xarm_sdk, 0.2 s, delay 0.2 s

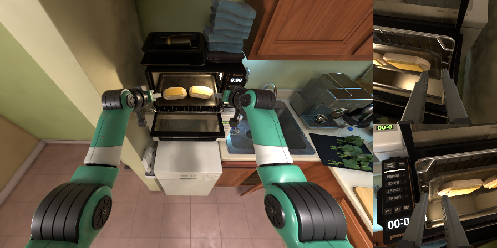R 729 -144 1398, 79 17 -59, 0 96 27, 23. L 728 132 1398, 79 -17 -59, 0 96 -28, 22. Base. Head 0 52. Camera 275 0 1785, 61 0 -79, 0 -100 0
right.set_servo_cartesian([728.9, -143.8, 1398.0, 155.2, 49.2, 160.8])
right.set_gripper_position(243)
left.set_servo_cartesian([727.7, 132.1, 1397.9, -155.1, 49.2, -160.8])
left.set_gripper_position(236)
base.move(0.0, 0.0, 0.0)
head.move(0.0, 52.1)

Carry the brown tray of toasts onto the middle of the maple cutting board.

right.set_servo_cartesian([728.9, -143.7, 1382.8, 155.2, 49.2, 160.3])
left.set_servo_cartesian([727.6, 131.3, 1382.7, -155.1, 49.1, -160.8])
base.move(0.0, 0.2, 0.0)
